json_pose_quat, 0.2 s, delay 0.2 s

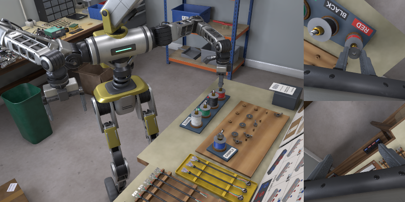R 352 -305 291, 0 0 -100, 0 100 0, 110. L 205 477 107, 0 0 -100, -76 65 0, 27. Base. Camera 1229 -304 868, -77 29 -56, 39 92 -7
{"right": {"position": [0.352, -0.305, 0.291], "rotation": [0.000, 0.000, 1.000, 0.000], "gripper": 0.110}, "left": {"position": [0.205, 0.477, 0.107], "rotation": [0.000, 0.421, -0.907, -0.001], "gripper": 0.027}, "base": [0.000, 0.000, 0.000]}

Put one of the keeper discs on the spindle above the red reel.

{"left": {"position": [0.206, 0.478, 0.098], "gripper": 0.000}}
